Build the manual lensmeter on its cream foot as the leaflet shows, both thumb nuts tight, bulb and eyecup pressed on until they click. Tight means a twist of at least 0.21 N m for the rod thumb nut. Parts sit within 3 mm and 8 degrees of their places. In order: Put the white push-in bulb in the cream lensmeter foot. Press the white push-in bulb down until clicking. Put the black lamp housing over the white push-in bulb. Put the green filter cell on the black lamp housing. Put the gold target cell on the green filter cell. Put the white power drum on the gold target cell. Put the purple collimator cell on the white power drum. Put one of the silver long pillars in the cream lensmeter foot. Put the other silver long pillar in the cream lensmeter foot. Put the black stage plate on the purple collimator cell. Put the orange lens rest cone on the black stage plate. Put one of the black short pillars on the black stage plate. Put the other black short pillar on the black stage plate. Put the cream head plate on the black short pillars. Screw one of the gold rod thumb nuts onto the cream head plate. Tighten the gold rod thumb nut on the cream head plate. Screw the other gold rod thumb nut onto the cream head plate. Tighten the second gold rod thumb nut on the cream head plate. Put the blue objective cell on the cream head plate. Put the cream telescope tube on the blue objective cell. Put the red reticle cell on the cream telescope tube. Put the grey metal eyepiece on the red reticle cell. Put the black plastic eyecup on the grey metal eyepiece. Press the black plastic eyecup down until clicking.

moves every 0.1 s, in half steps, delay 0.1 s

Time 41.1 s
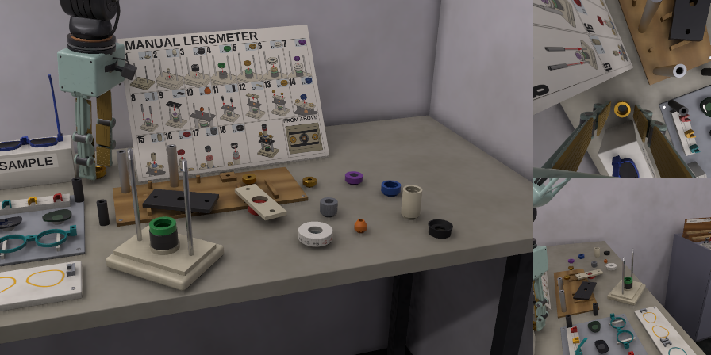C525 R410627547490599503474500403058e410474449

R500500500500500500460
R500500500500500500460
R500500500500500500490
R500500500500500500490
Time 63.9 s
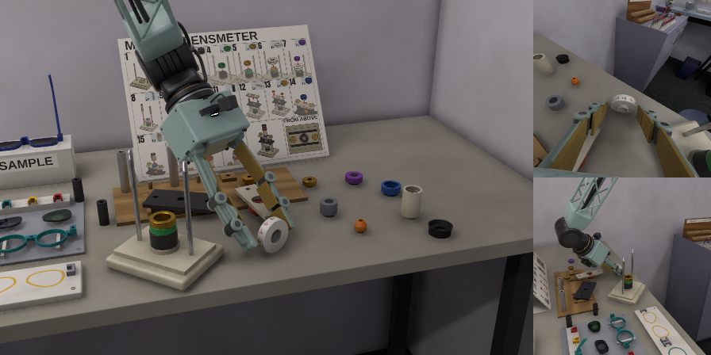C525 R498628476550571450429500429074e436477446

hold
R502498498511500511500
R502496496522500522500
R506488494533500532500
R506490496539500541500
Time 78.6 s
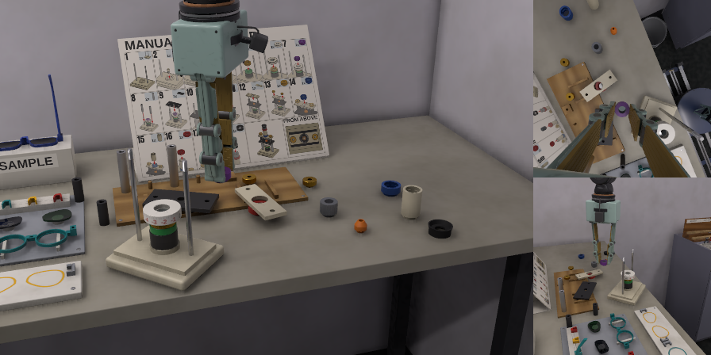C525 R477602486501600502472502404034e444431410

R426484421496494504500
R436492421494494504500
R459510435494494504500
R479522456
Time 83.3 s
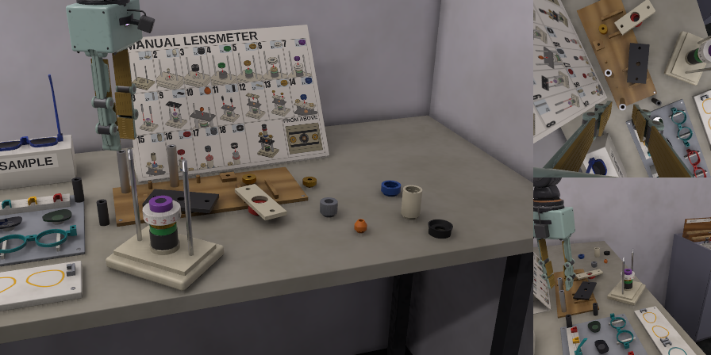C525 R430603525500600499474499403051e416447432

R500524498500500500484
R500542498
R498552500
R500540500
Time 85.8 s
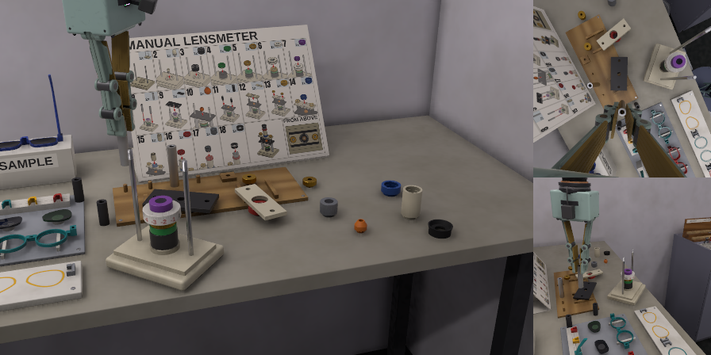C525 R436589506500600503469503405016e419428415

R526432420494508500500
R524430420494510500500
R524430422494510500500
R526438420496510500500
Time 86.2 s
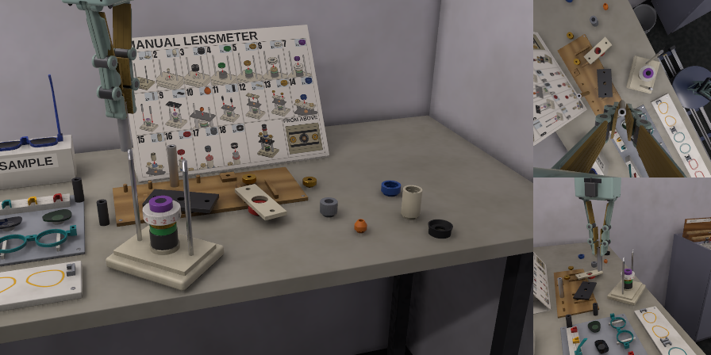C525 R441575489500600502462502407016e420414399

R526450420496512498500
R523476432496510498500
R516500451494508500500
R508512475
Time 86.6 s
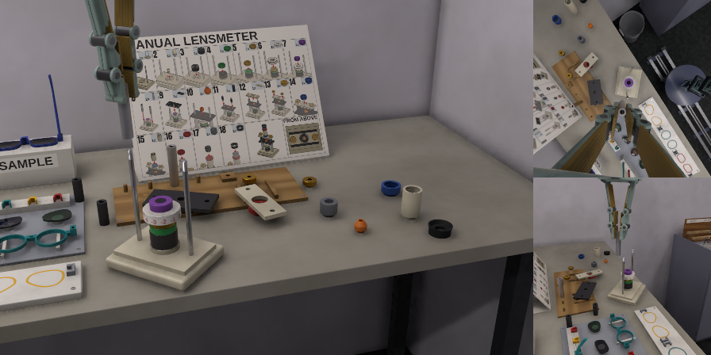C525 R446565473500600502456502410016e421404384

R503506492
hold
hold
R500506500
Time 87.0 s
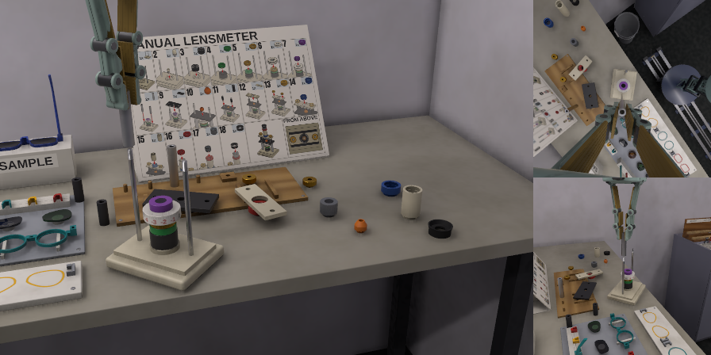C525 R447566469500600500454500411016e421404384

R500510500
R500512500
R500510500
R500510500
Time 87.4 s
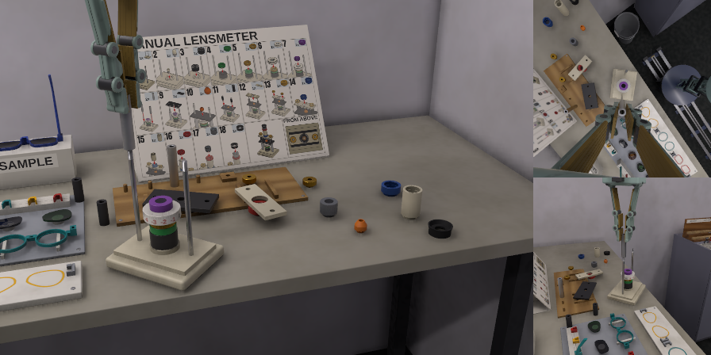C525 R447568469500600499454500411016e422405385

R500512500
R500522500
R500536500
R500554500
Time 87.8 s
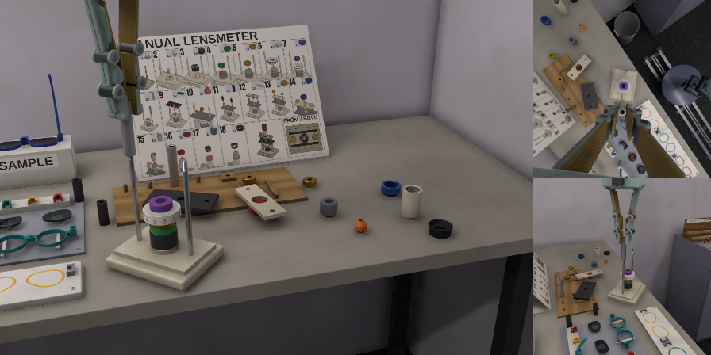C525 R447571469500600499454499411016e422406386

R500566500
R500572500
R500572500
R500572500
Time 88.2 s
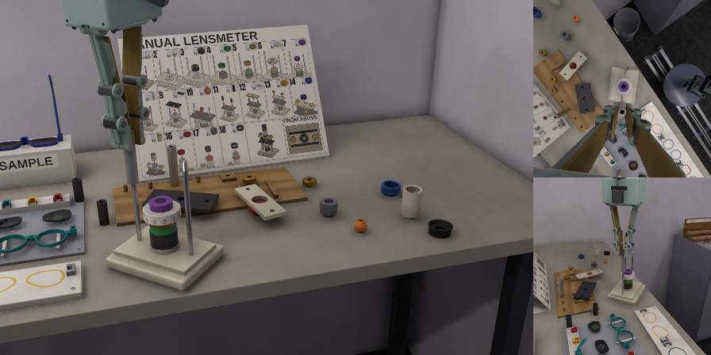C525 R447584469500600499454499411016e425412394

R500572500
R500570500
R500568500
R500556500
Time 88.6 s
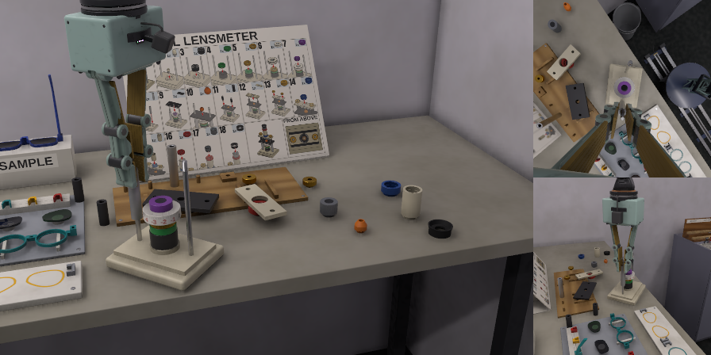C525 R447599469500600499454499411016e427419403

R500542500
R500520500
hold
hold
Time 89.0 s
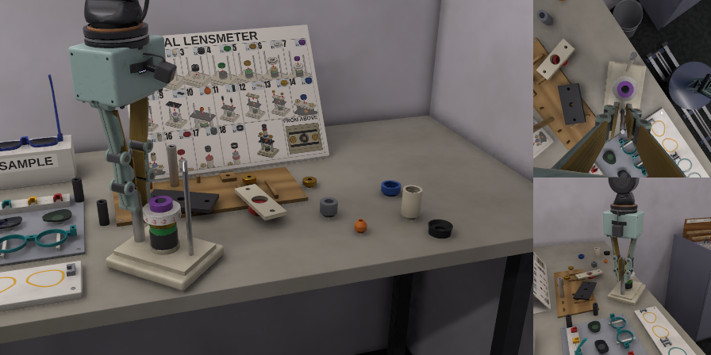C525 R447608469500600500454500411016e429424408

R500504500500500500519
hold
hold
hold
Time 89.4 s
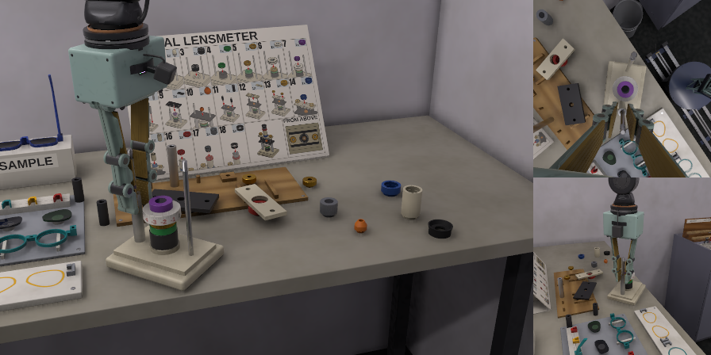C525 R447608470500600500454500411030e429424409

hold
hold
R500470498
R500440500
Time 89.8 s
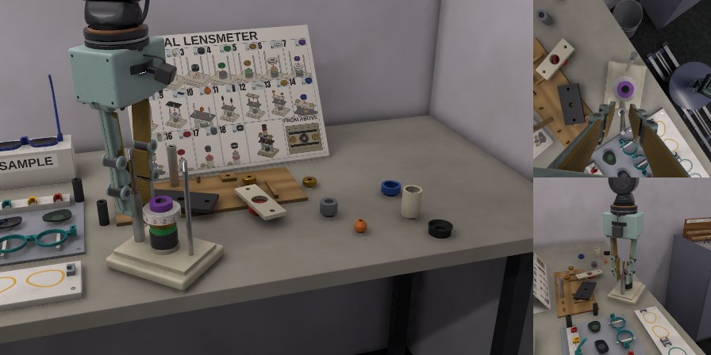C525 R447608469500600500454500411035e429424409

R500408498
R500398502500500500500
R501394512
R504406530
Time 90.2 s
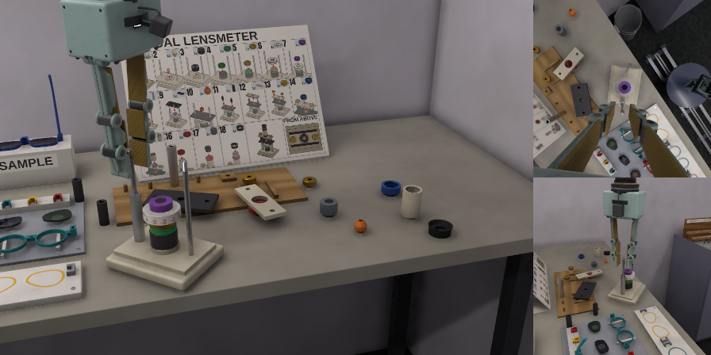C525 R447589469500600501454501411035e426415398

R507448566
R509490596498502500500
R510526610
R510542610500504500500
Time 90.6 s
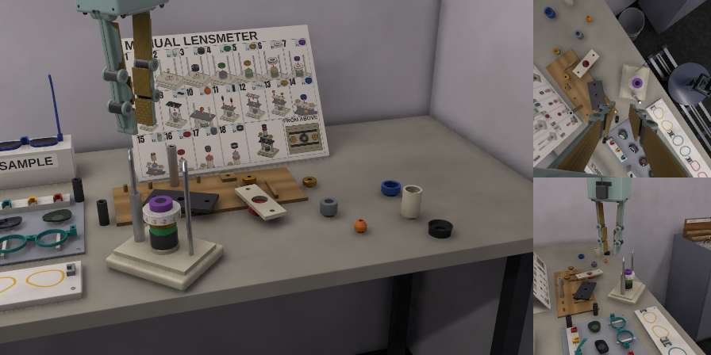C525 R449580484500600499453500412035e424414398

R510544608
R510546608504502500500
R510544608504502500500
R510546608
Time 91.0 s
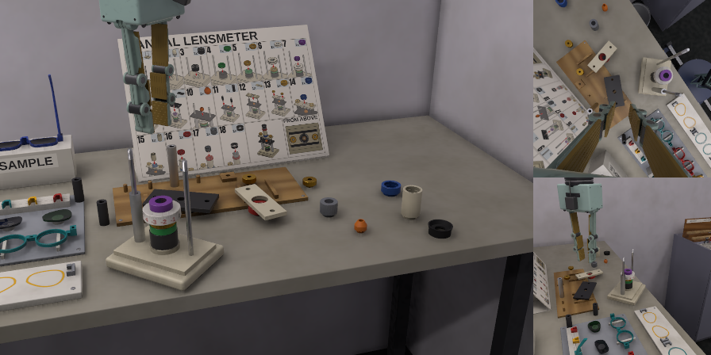C525 R451588506500600498452498413035e427430415

R508550606506502500500
R510552598
R508552574506502498500
R504550546
